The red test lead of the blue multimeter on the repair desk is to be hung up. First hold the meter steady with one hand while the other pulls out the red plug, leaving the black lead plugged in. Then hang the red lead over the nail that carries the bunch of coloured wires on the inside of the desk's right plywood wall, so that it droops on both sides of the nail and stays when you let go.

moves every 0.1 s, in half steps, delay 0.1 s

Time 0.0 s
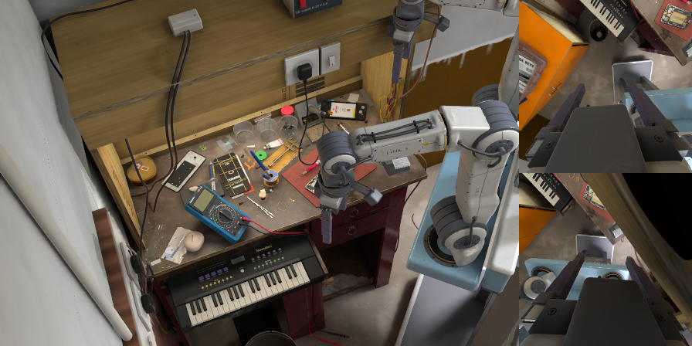C554 R570782522500600500543500591080e641730508 L520791416500600500543500590080e592730426

hold
R495504491500502500500 L496504501500502502500
R486508480500504502500 L490512503499506506500
R473518460500508504500 L479528507499512512500
R457528438497512508500 L469542510496518520500
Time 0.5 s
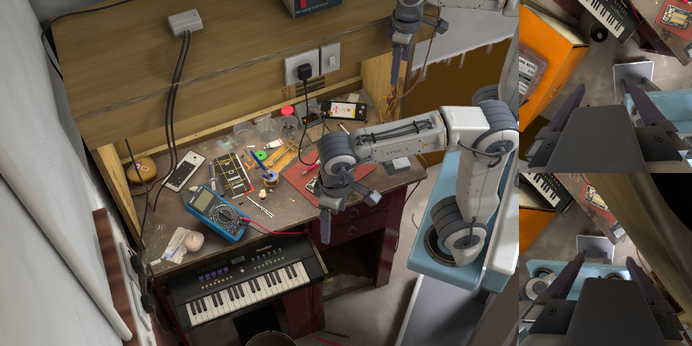C554 R568783519499600500544500590080e640730509 L518793416497600500545502589080e593730426

R441540422497518510500 L456554517495524526500
R426548414496522514500 L449560520494528530500
R413552419496524516500 L447564524494530532500
R404554426494528517500 L446564528492532533500
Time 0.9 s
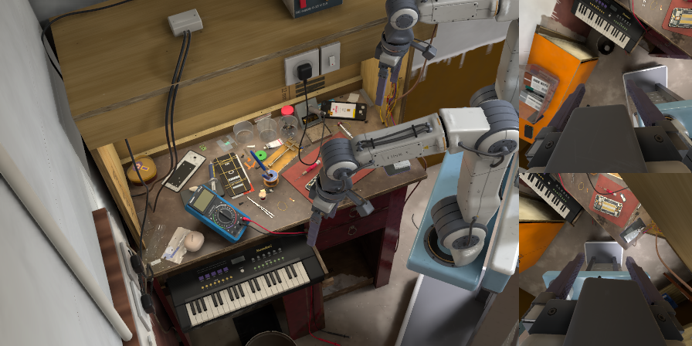C554 R556791505492600499554505584080e634730510 L510803419481598498557513581080e595730426

R397556437494530517500 L446564530492532533500
R390556444494532519500 L446564530492530533500
R388556448494532519500 L446562530492530533500
R385556452494534519500 L446562532490530533500
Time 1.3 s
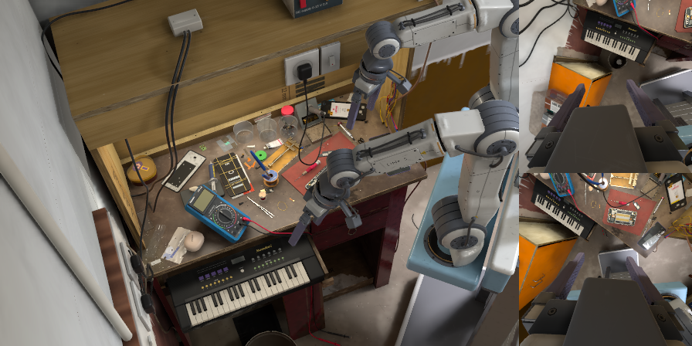C554 R535802494481598499570514570080e621731508 L500816425460591499568531566080e594730426

R385556452494534519500 L447560534490530533500
R385556454493534521500 L447560536490528535500
R391554454496532520500 L447560534490528535500
R396550457496530520500 L447558538490528535500
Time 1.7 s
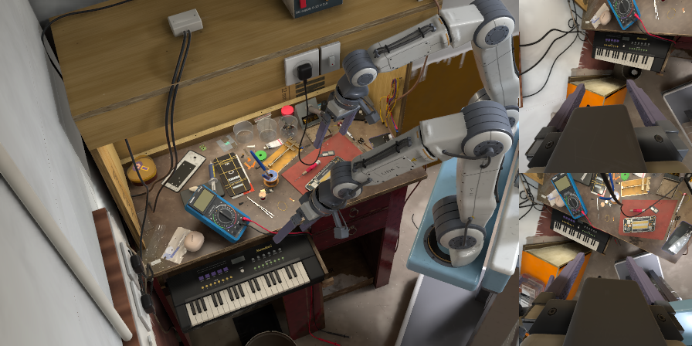C554 R518810487471596500579523557080e606734504 L492825431444583502571546554080e587730426

R414542465496524516500 L449556538490526533500
R435530474497518512500 L453550537490524533500
R460518485497512508500 L464540530491518527500
L473530523493514521500
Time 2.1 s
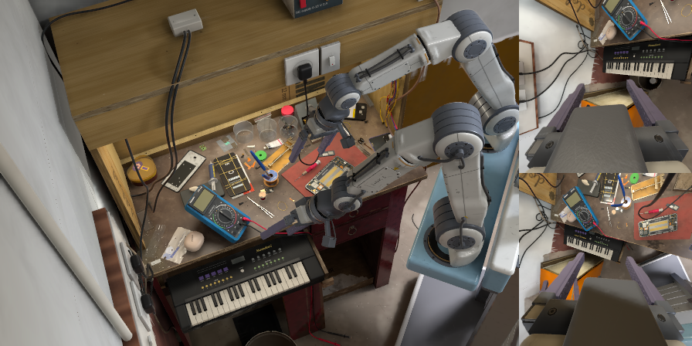C554 R505816482465594503584530546080e596739500 L484834437430571506567562540080e574732428

L484516514496508514500
hold
L498502502500502502500
hold
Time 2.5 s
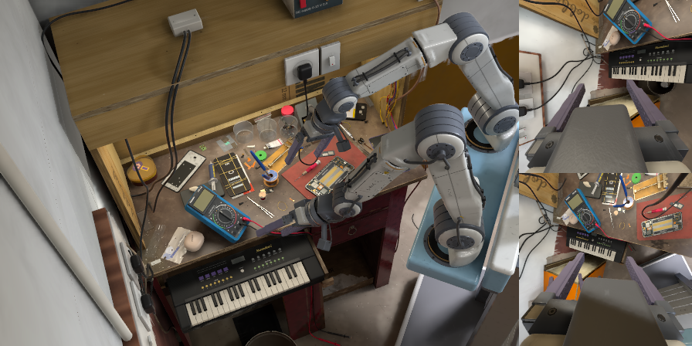C554 R504817482464593503584531545080e596739500 L482836438426567508565567536080e570733429

hold
hold
R500504500 L500502500
R500512500e500512500 L500512500e500512500
R500526500e500526500 L500524500e500526500
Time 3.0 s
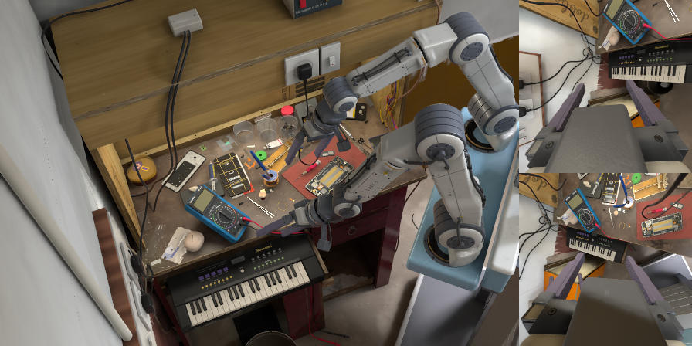C554 R504817482464593503584531545080e596739500 L482837438427567508565567536080e569733429

R500540500e502540500 L500540500e500540500
R500552500e500548500 L500552500e496548501
R500560500e498552500 L500560500e490554501
R500558500e500552500 L500558500e492554501
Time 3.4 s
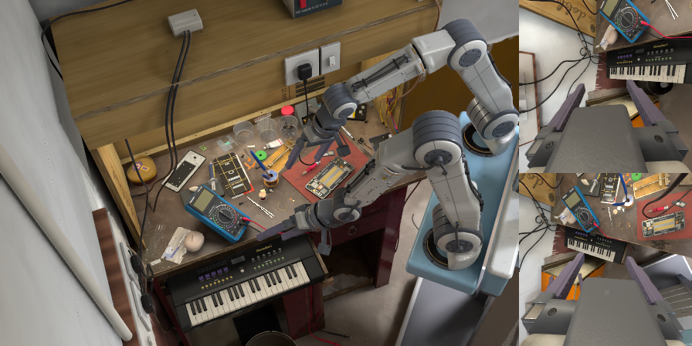C554 R504824482464593503584531545080e595747500 L482844438427567508565566536080e568741429

R500554500e500550500 L500554500e498552502
R500550500e502550500 L500550500e500552500
R500550500e502552500 L500552500e500552500
R500552500e502552500 L500552500e500552500
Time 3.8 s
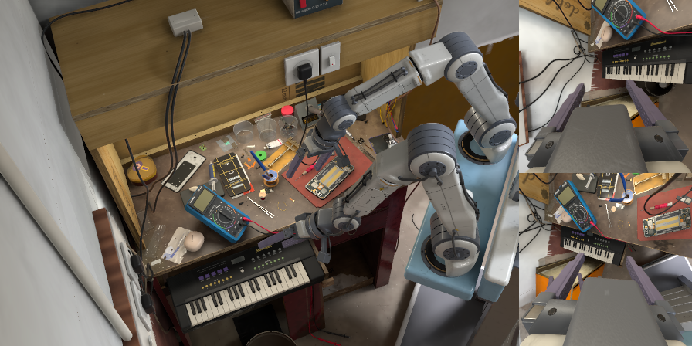C554 R504834482464593503584531545080e595756499 L481854438427567508565567536080e568750429

R500552500e500552500 L500552500e500552500
R500552500e500552500 L500552500e500552500
R500552500e500552500 L500552500e500552500
R500550500e502552500 L500550500e502552500
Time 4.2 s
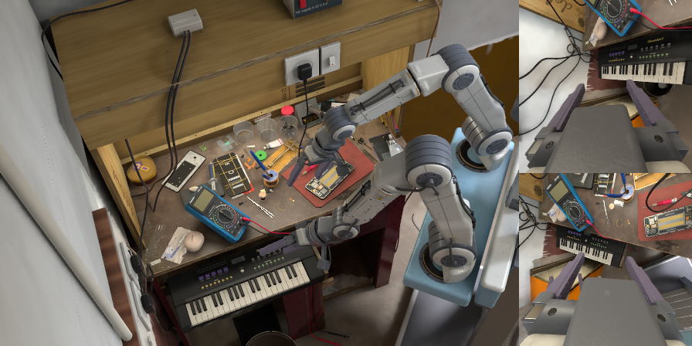C554 R504843482464593503584531545080e595765499 L481863438427567508565567536080e568760429

R500550500e502552500 L500550500e502552500
R500548500e502552500 L500550500e504552500
R500550500e502552500 L500552500e502552500
R500552500e502552500 L500550500e502552500
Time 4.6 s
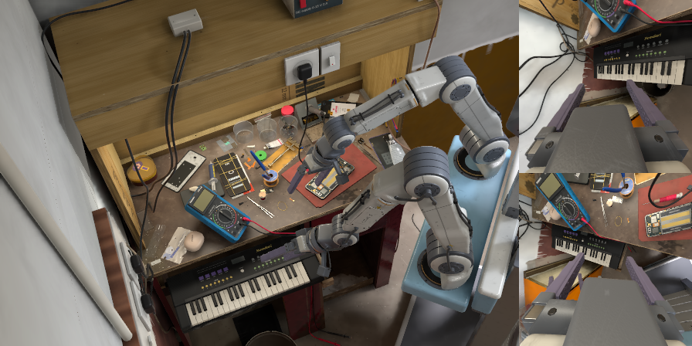C554 R504852482464593503584531545080e595774500 L481872438427567508565566536080e568769429

R500546500e502550500 L500544500e508550499
R500536500e504546500 L502534500e514544500
L502520500e512528499
L500508500
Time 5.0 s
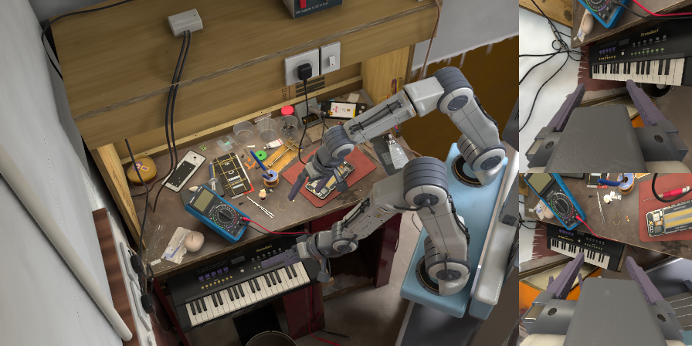C554 R504860482464593503584531545080e596782500 L482879438427567508565567536080e570776429

hold
hold
hold
hold
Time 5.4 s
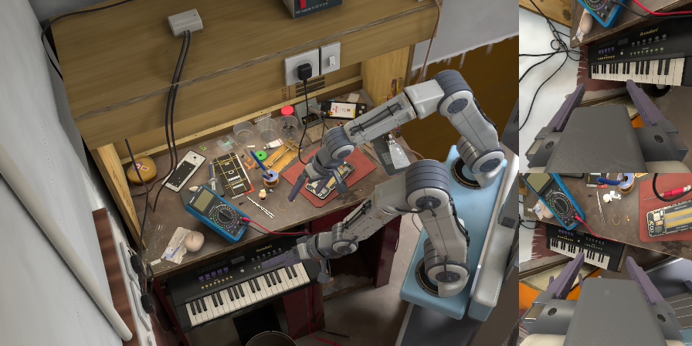C554 R504860482464593503584531545080e596782500 L481880438427567508565567536080e570777429

R490508501500502502495 L497506508498502504500
R475516503500504504483 L492512515497506508500
R453528504499508506500 L484522530494512513500
R435536506499512506486 L477528541494518519500
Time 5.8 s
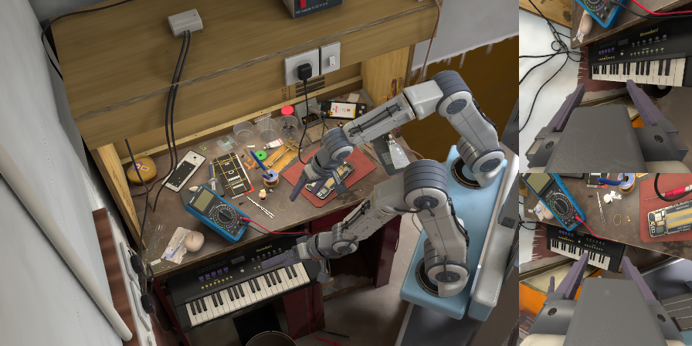C554 R502862482463593503584532544063e593784499 L481881440425566509564569534080e566778430

R420544508499514508500 L471536553491522525500
R414548510499516510487 L468540563490524529500
R410550509497516510500 L468542567490524533500
R410550509497516510493 L467542570490524535500
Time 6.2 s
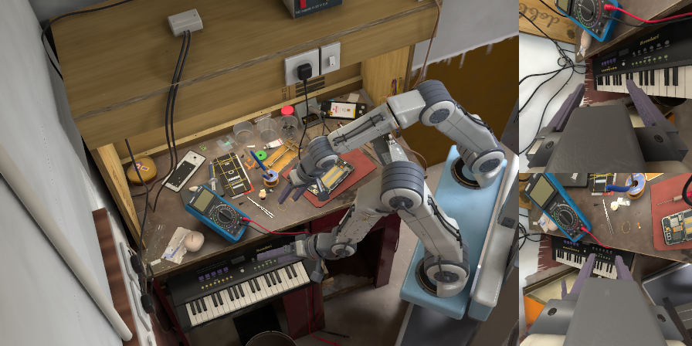C554 R486870484458591506586537535036e581792497 L475888451417553517555581521080e551785435

R414548508497514510500 L467542570490524535500
R423544505499512510500 L467540569490524535500
R431540502499510508500 L470538567489522537500
R437538500499508506500 L470536565489520537500
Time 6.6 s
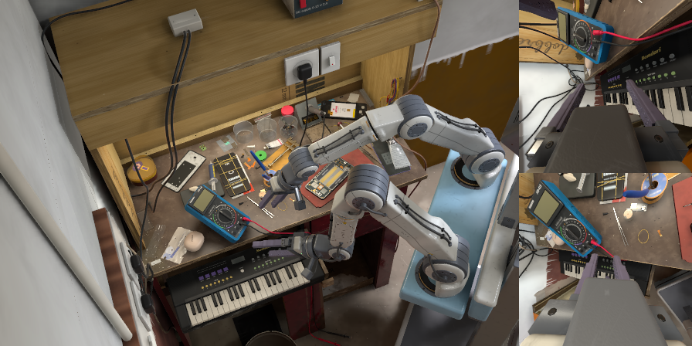C554 R473878485455589509587542528029e571803496 L470895463410536526539592509080e535800444

R449532502500506504500 L471532559492516535500
R462524499500506504500 L474526549492514531500
R478514499 L480518534495510526500
L487510523496506518500
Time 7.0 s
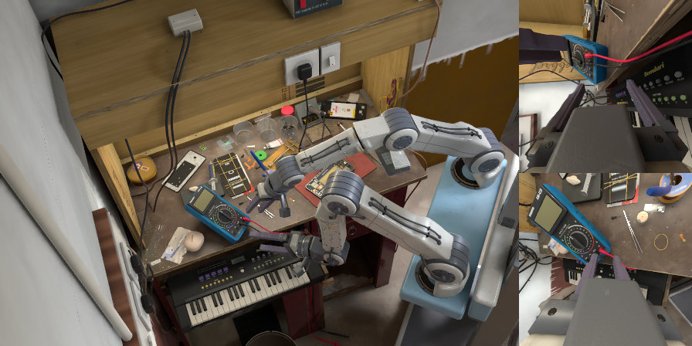C554 R465883485453588510587543525029e565810495 L465900471408521532523597502080e525815450

hold
hold
L500500500500500502500
L500500500
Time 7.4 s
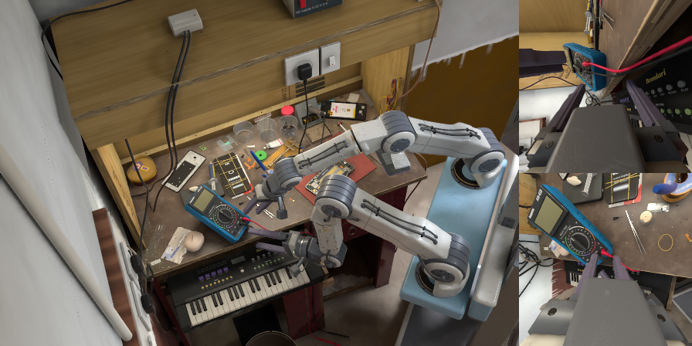C554 R465883485453588510587544524029e564811495 L464901473407516534517599501080e524817451

hold
R500500500 L498500502
R498504500500498500500 L485500504
R494508499502498500500 L471500508
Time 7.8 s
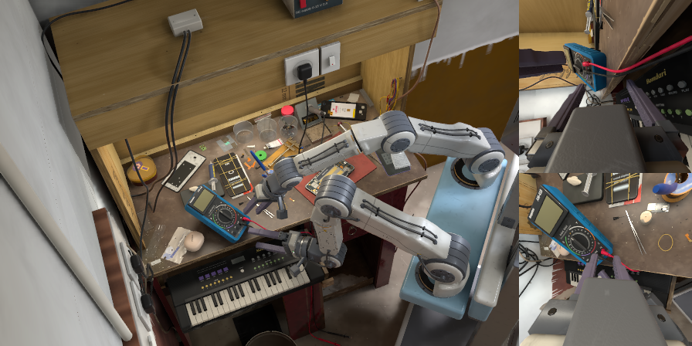C554 R465883485453588510586544525029e564811495 L464901474407515534517599501080e524818452

R492512501502496500500 L458500513
R492514501 L454502514
R492514501502498500500 L460508513
R492512499502498500500 L471514508
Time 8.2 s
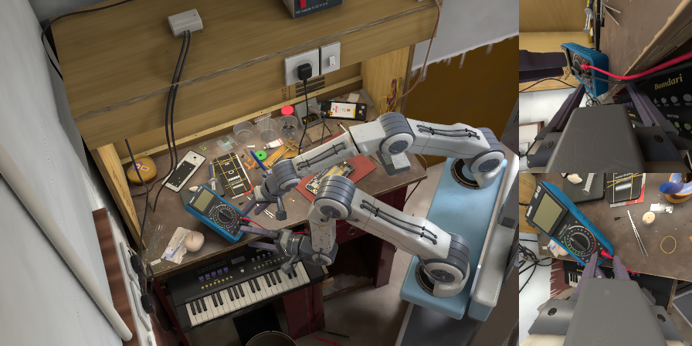C554 R463886485453588510586543527029e563813495 L456901476407515534516599501080e523819452

R494508499 L485524504
L496532501
L504536500
L506540499
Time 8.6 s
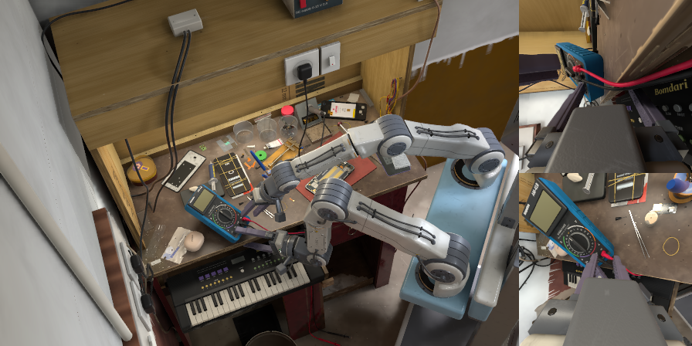C554 R463886485452587510586543528029e562814494 L454904477407513534514599502080e521823452

L508542497499500494500
hold
hold
hold
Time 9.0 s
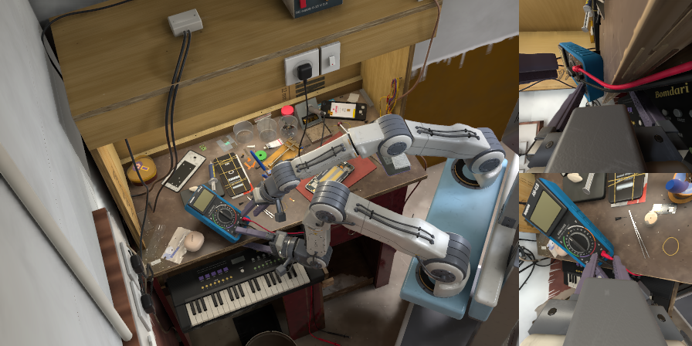C554 R463886485452587510586543528029e562814494 L454904477406509534511599504080e520826453

hold
R494508501
R490518501500502500500
R486524502
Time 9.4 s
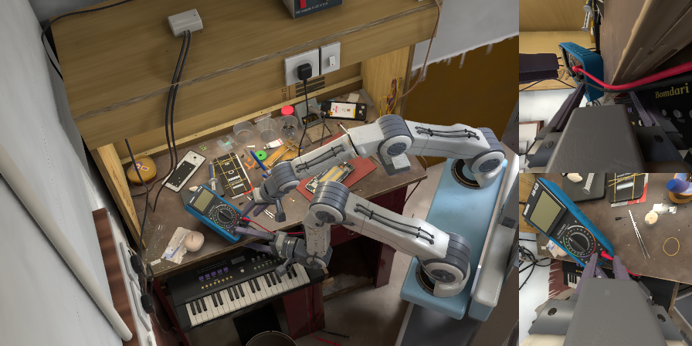C554 R462888485452587510586543527029e562815494 L454904477406509534511599504080e520826453

R486524502498502500500
R488520502
R490520503
R490518503
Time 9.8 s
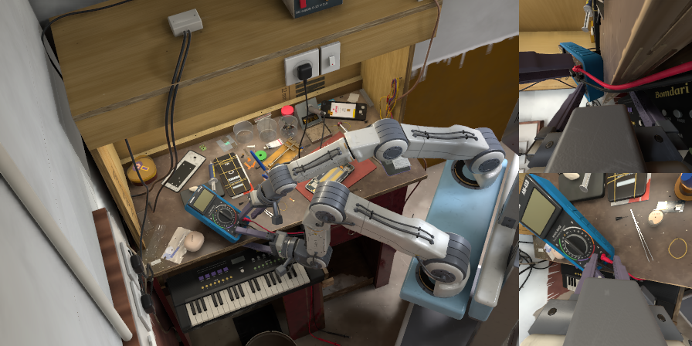C554 R460891486453587510586544526029e560819494 L454904477406509534511599504080e520826453

R490518503
hold
hold
R496502500
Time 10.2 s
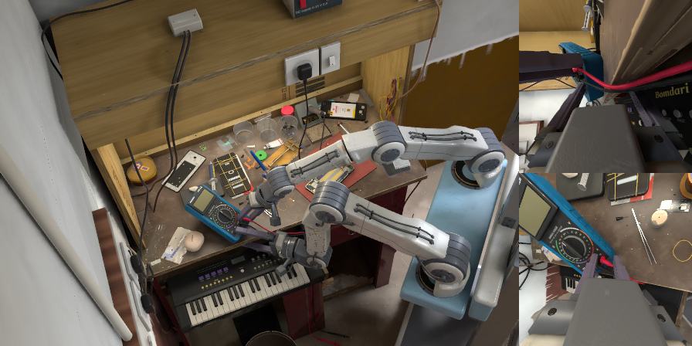C554 R459893486453587510586544526029e559821494 L454904477406509534511599504080e520826453

R498502500500500500471
R498502500
hold
hold
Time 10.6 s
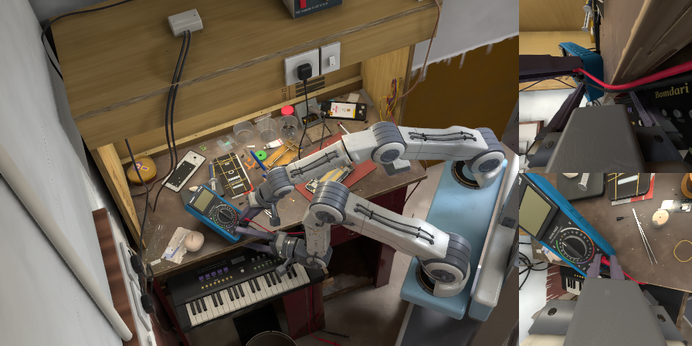C554 R459893486452587510586544526016e559821494 L454904477406509534511599504080e520826453

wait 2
R502496498
R504490497
R509484495
R509476495500500500500
R511478495
R511476493
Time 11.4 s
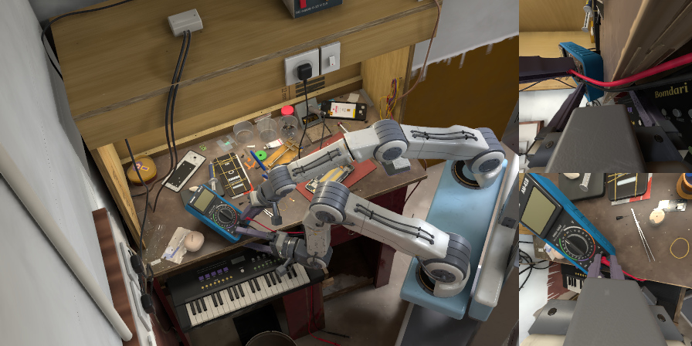C554 R460890485452587510586544526016e560818494 L454904477406509534511599504080e520826452

R511474493
R509476493
R504486497
hold
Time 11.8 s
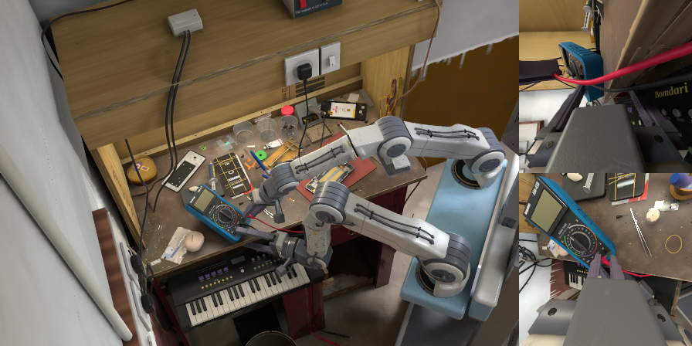C554 R462886484452587510586544526016e562815494 L454904477406509534511599504080e520826452

hold
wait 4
R496502501
hold
hold
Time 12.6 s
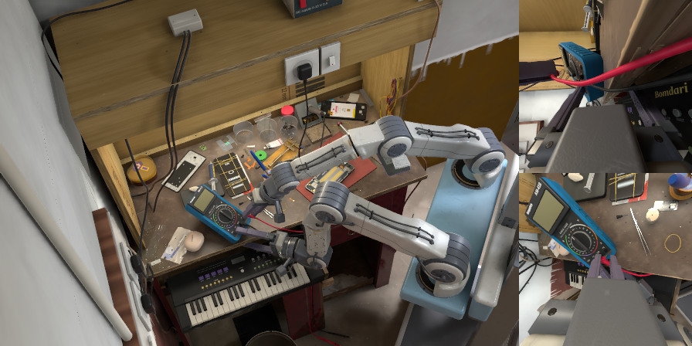C554 R462886484452587510586544526016e562815494 L454904477406509534511599504080e520826452

R498502500
hold
R500500500 L508538497
R508494503502500498500 L508526497
R515484506 L507512495
R523476509504500497500 L509496489496498487500
R527472509504502497500 L515482476495496489500
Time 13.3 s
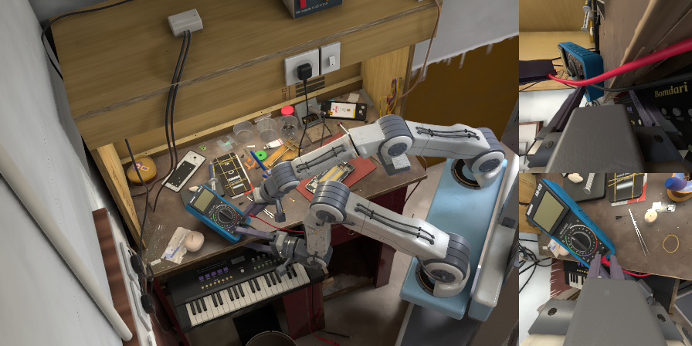C554 R464884485453588511586543527016e564812494 L454904476407513534514599502080e521823452

R529468510505502495500 L524476449497492494500
R531468510505502495500 L534472424499486496500
R537464511507500493500 L539478400499482492500
R543456511507500491500 L538476388498478488500
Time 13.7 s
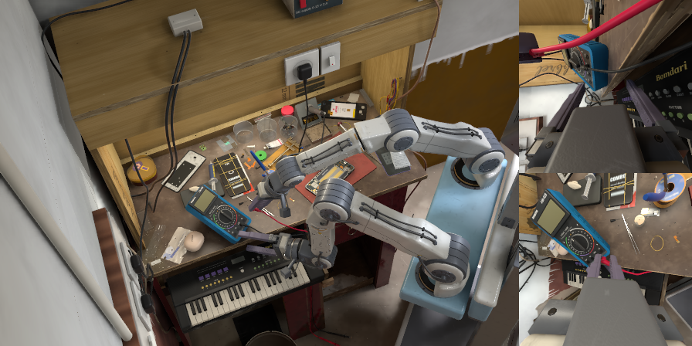C554 R469879486456588514588540527016e568807494 L459900467406516529517598502080e523816446

R555444511509502489500 L535474377498476486500
R563438512512502487500 L534472375498474484500
R573434513514504488500 L531474379498474484500
R579436516516504486500 L530476389498476484500
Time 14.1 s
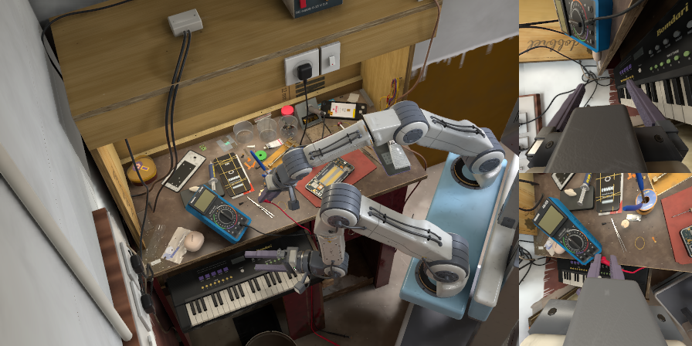C554 R478869488461590519590533528016e574799494 L464896446404525515526597504080e528805435

R588438519518504482500 L525482412498480488500
R598440520521504478500 L518486438497486492500
R608442523525504475500 L508494467499492496500
R615446528527506473500 L504498486
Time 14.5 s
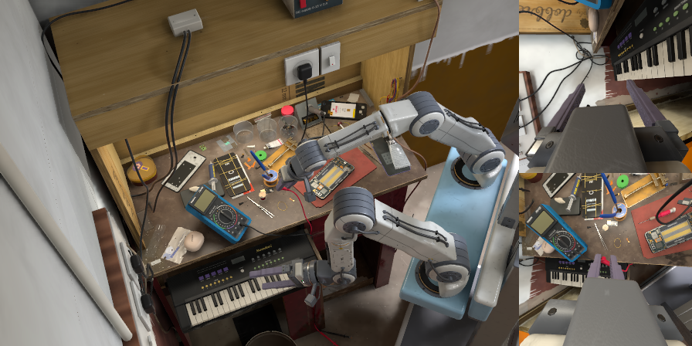C554 R494858491471591530593520529016e583791494 L468892432405532504532595505080e533799429

R619448531530506471500 L500500496
R621448533530506471500
R621450533528506471500
R620450537528506471500
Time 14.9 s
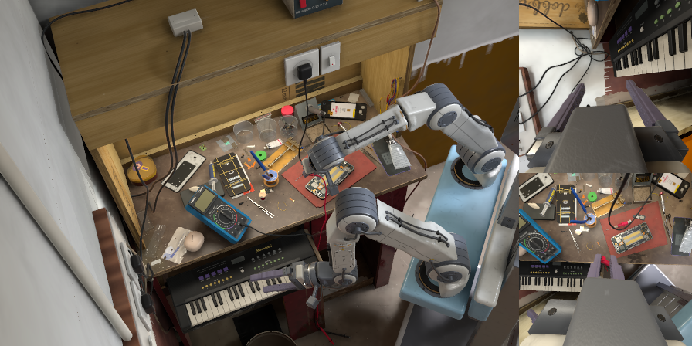C554 R514849496487588546596500528016e592785494 L468892431405532503532594506080e533799428

R616452539526506471500
R610454540526504473500
R606458541525504475500
R603460545525504477500
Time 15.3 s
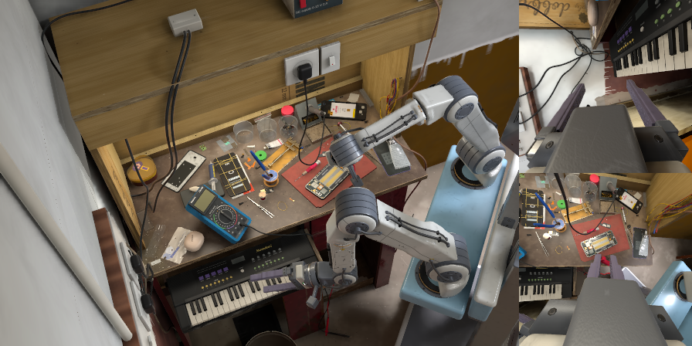C554 R534840502502581559595480524016e601781495 L468892431405532503532595506080e533799428

R601460547523506477500
R601460549523506477500
R599462548521504476500
R599462548523504479500
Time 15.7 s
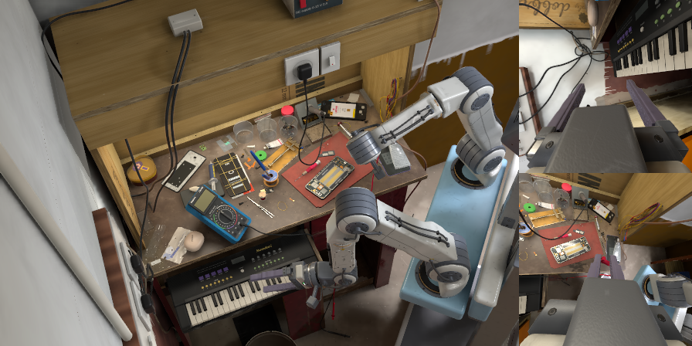C554 R552834510514571569592465518016e610777499 L468892431405532503532595506080e533799428

R596460552523504479500
R592460558523504479500
R576464568521504478500
R559468576521504478500
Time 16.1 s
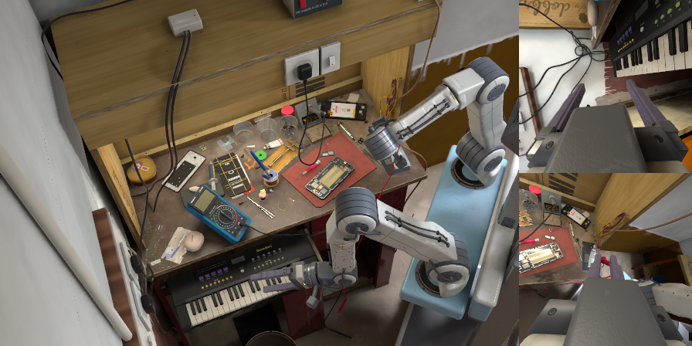C554 R569827519523559577587451511016e619775503 L468892431405532503532595506080e533799428

R536472581521504480500
R522474583518504482500
R510478586516504484500
R506480583516504486500
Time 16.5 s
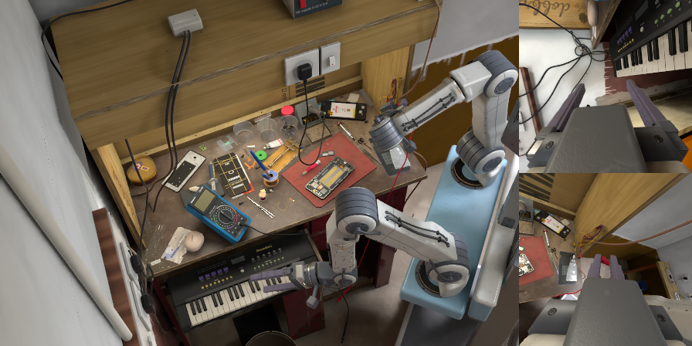C554 R575822533532547583580441502016e622774506 L468892431405532503532595506080e533799428

R501484571514502488500
R500488552511500489500
R500492530
hold
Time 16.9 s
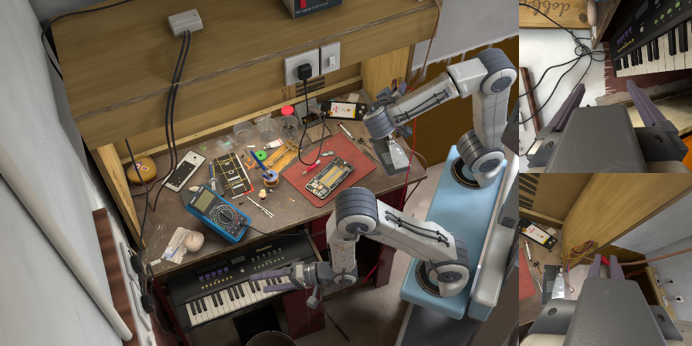C554 R576819545536538585576435497016e621774507 L468892431405532503532595506080e533799428

hold
hold
hold
hold
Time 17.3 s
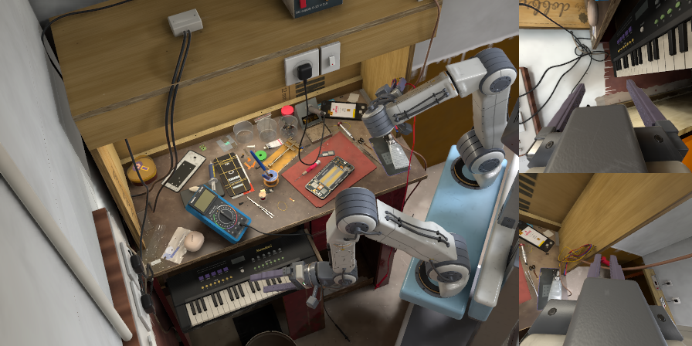C554 R576819546536537586575434496016e621774507 L468892431405532503532595506080e533799428

hold
hold
hold
hold
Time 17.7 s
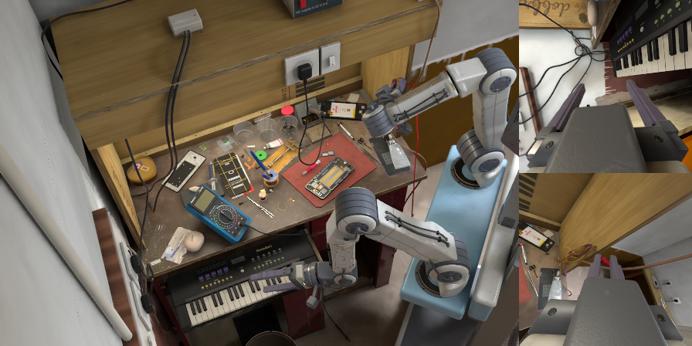C554 R576819546536537586575434496016e621774507 L468892431405532503532595506080e533799428

hold
hold
hold
hold
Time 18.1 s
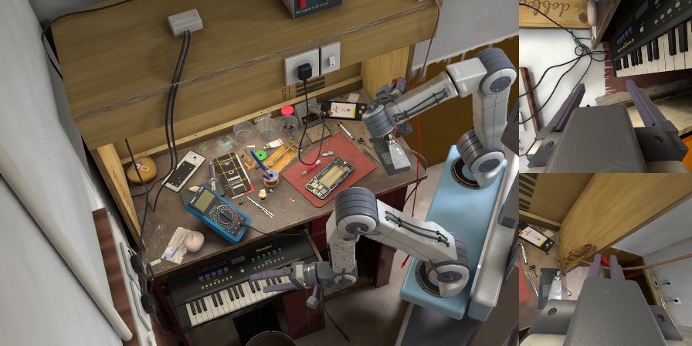C554 R576819546536537586575434496016e621774507 L468892431405532503532595506080e533799428

hold
hold
R502498500
hold
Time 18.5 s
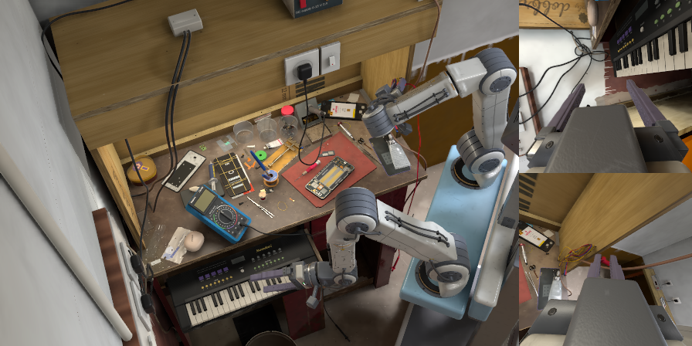C554 R576819546536537586575434496016e621774507 L468892431405532503532595506080e533799428

hold
R500500500
hold
hold
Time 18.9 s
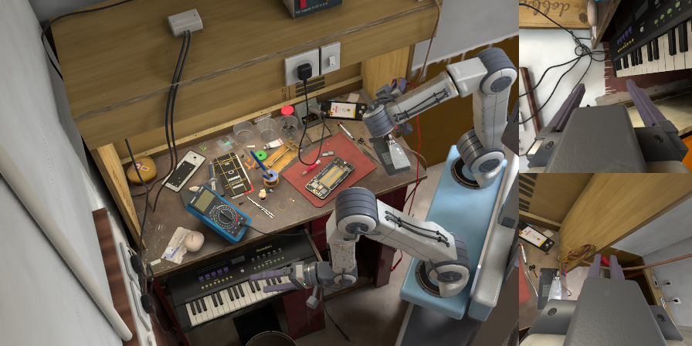C554 R576819546536537586575434496016e622774508 L468892431405532503532595506080e533799428

hold
hold
hold
hold
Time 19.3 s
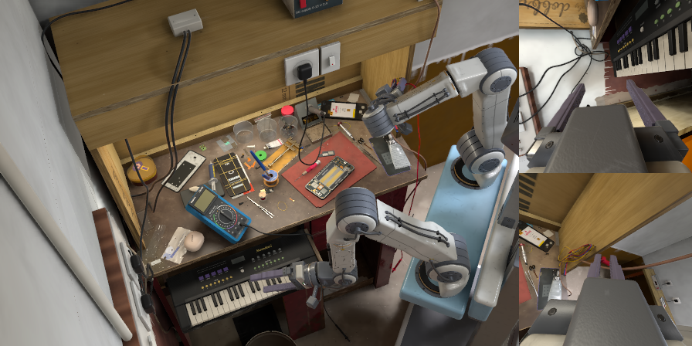C554 R576819546536537586575434496016e622774507 L468892431405532503532595506080e533799428

hold
hold
hold
hold
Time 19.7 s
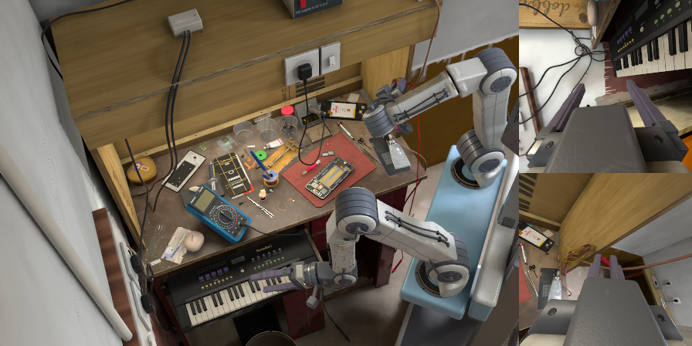C554 R576819546536537586575434496016e622774507 L468892431405532503532595506080e533799428

hold
hold
hold
hold
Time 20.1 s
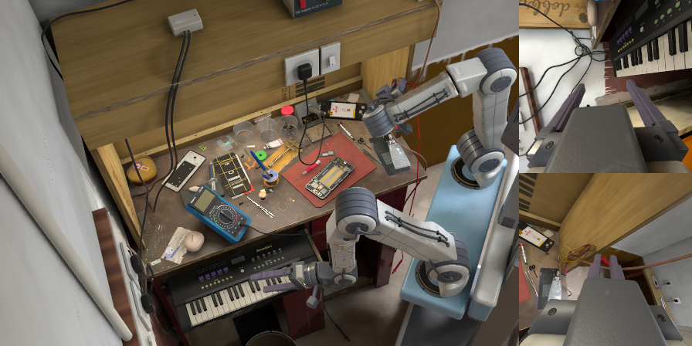C554 R576819546536537586575434496016e622774507 L468892431405532503532595506080e533799428

hold
hold
hold
hold
